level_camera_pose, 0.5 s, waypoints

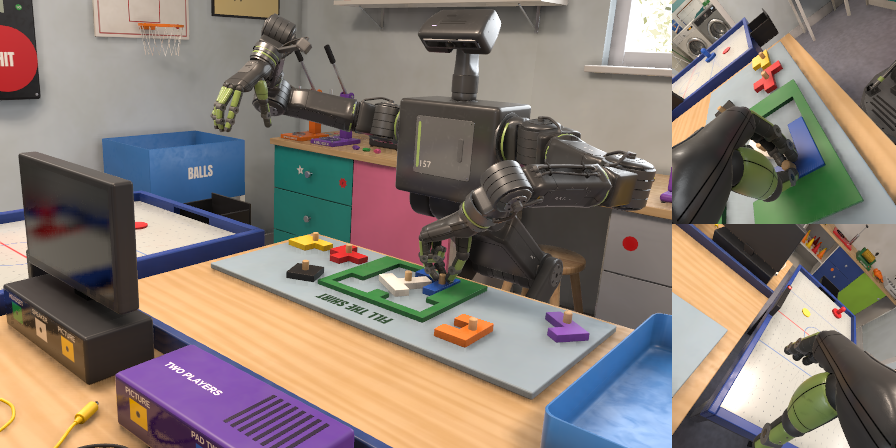R -187 174 1404, 0 100 0, -67 0 -74, 96, tips 15 -12 123, 21 106 124, 4 106 125, -13 107 122, -28 104 102. L 207 390 1088, 0 99 11, 75 7 -66, 6, tips 15 -34 124, 24 -53 124, 6 -56 126, -10 -41 62, -22 -39 56. Base. Camera 436, 1 27 96, 100 -4 0
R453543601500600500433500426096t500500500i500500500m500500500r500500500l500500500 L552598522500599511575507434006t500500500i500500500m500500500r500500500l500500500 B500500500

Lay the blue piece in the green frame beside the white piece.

L552595522500599511575507434016t500506500i500494500m500494500
